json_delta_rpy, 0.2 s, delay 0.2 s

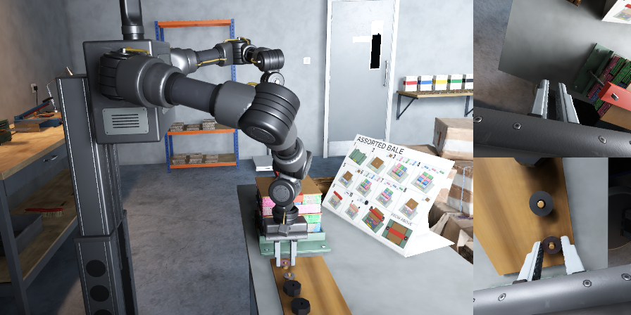R 455 -266 28, 0 0 -100, -100 -2 0, 29. L 493 266 261, 0 0 -100, 19 -98 1, 13. Base. Camera 308 -1192 583, 3 96 -27, 100 -4 -3

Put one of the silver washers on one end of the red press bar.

{"right": {"position": {"x": -0.3, "y": 1.4, "z": 14.0}, "grip": 0.00}}
